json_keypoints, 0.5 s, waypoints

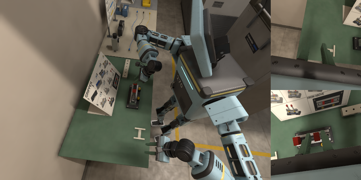R 377 -159 200, 50 -16 -85, -31 -95 0, 27. L 409 316 236, 62 -25 -74, -36 -93 0, 30. Base. Camera 539 392 984, -15 -51 -85, -98 20 6
{"right": {"points": [317.3, -140.1, 302.7, 384.3, -136.6, 200.4, 369.8, -181.6, 200.4]}, "left": {"points": [334.1, 345.7, 324.8, 400.0, 292.9, 236.0, 418.0, 339.1, 235.8]}, "base": [0.0, 0.0, 0.000]}

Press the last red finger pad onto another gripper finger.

{"right": {"points": [319.2, -175.2, 400.6, 391.2, -147.9, 300.2, 375.1, -226.5, 299.4]}, "left": {"points": [334.2, 345.7, 325.0, 399.9, 293.0, 236.0, 418.0, 339.2, 235.8]}}
